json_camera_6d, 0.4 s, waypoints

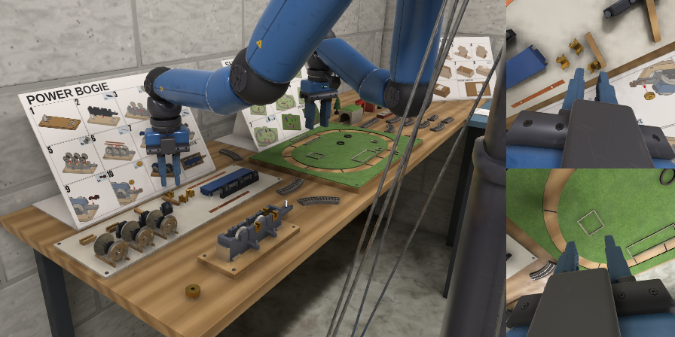R 180 -127 1232, 0 93 37, 88 -18 44, 40. L -194 25 1025, 0 93 37, -98 8 -20, 20. Base. Camera 460, 0 -93 -37
{"right": {"position": [0.180, -0.127, 1.232], "rotation": [-0.475, -0.330, 0.816, 0.880, -0.176, 0.441], "gripper": 0.040}, "left": {"position": [-0.194, 0.025, 1.025], "rotation": [0.215, 0.363, -0.907, -0.977, 0.083, -0.198], "gripper": 0.020}, "base": [0.000, 0.000, 0.000]}

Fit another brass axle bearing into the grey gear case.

{"right": {"position": [0.180, -0.127, 1.232], "rotation": [-0.475, -0.330, 0.816, 0.880, -0.176, 0.441], "gripper": 0.041}, "left": {"position": [-0.196, 0.030, 1.024], "rotation": [-0.232, 0.367, -0.901, -0.973, -0.084, 0.217], "gripper": 0.020}, "base": [0.000, 0.000, 0.000]}
